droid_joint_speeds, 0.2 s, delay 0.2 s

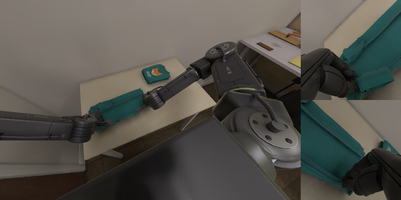R joints 84 47 -122 129 23 -71 106, 415 -149 48, -3 0 -100, 100 -3 -3, 0, tips 13 35 105, 18 43 106, 5 44 106, -10 38 102, -23 40 92. L joints 106 30 -139 136 31 -68 125, 396 109 94, -2 0 -100, -100 4 2, 0, tips 12 -33 104, 19 -43 106, 3 -42 105, -11 -39 103, -24 -40 92. Torso joints 694. Base. Camera 116 -31 600, 48 -24 -84, -44 -90 0

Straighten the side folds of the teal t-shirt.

[0.11, -0.10, 0.05, -0.29, 0.54, 0.20, -0.31, 1.00, 0.000, 0.000, 0.000, 0.000, 0.000, 0.000, 0.000, 0.000, 0.000, 0.000, 0.000, 0.000, 0.000, 0.000, 0.000, -0.21, 0.13, 0.29, -0.46, 0.36, 0.23, -0.61, 1.00, 0.000, 0.000, 0.000, 0.000, 0.000, 0.000, 0.000, 0.000, 0.000, 0.000, 0.000, 0.000, 0.000, 0.000, 0.000, -0.001, 0.000, 0.000, 0.00]
